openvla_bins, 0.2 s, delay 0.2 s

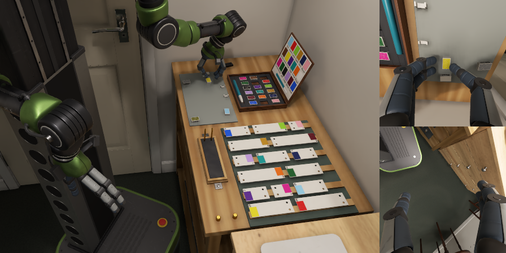R -224 165 789, 29 78 55, 83 8 -55, 126, tips 0 -75 146, 12 74 147, -12 74 147. L 89 -215 1388, 0 69 72, -99 9 -9, 25, tips 0 22 145, 12 -20 147, -12 -20 147. Base. Camera 1708, 2 -70 -71

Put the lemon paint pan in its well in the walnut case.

128 128 128 128 128 128 255 128 128 128 128 128 128 128 128 128 128 128 128 128 127 127 50 128 128 128 128 128 128 128 128 128 128 128 128
